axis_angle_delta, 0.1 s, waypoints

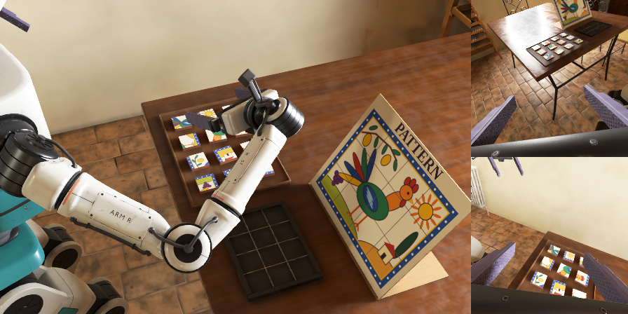R 490 -226 263, 8 87 -48, 100 -8 2, 128. L 274 363 237, 52 -66 -55, -79 -61 -2, 128. Camera -106 -948 1066, 47 51 -72, 74 -67 0

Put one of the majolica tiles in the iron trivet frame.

right position: 0.5 0.8 -0.6; gripper: 8.8
left position: 0.0 0.0 0.0
